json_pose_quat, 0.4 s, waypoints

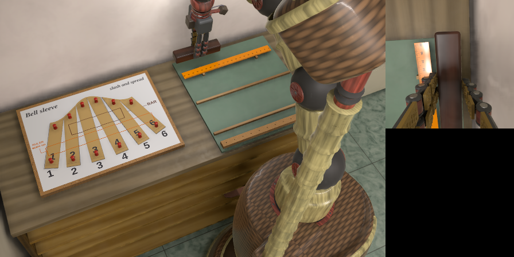R 678 -174 96, 9 -3 -100, 95 -31 9, 39. Base. Camera -182 636 1291, 42 -39 -82, -66 -75 3
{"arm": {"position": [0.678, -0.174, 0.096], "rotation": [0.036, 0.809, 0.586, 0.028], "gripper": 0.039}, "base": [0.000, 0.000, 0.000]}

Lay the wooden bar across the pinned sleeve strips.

{"arm": {"position": [0.684, -0.027, 0.106], "rotation": [0.032, 0.807, 0.589, 0.028], "gripper": 0.031}}
